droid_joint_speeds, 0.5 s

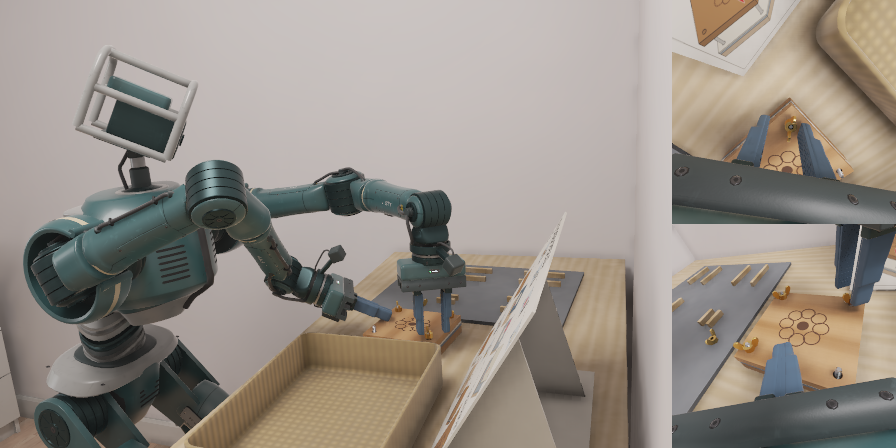R joints 115 -5 -126 112 -151 65 126, 471 108 48, 82 35 -46, 39 -92 0, 0. L joints 97 7 -95 51 -80 91 -18, 583 47 58, -1 -2 -100, -88 -47 2, 34. Torso joints 245. Base. Camera 871 -953 493, -41 89 -22, 91 40 -9

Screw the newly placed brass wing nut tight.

[-0.01, 0.00, 0.00, 0.00, -0.01, 0.00, 0.00, 1.00, 0.03, 0.04, -0.08, -0.09, 0.03, 0.02, 0.01, 0.69, 0.002, 0.000, 0.000, 0.000]
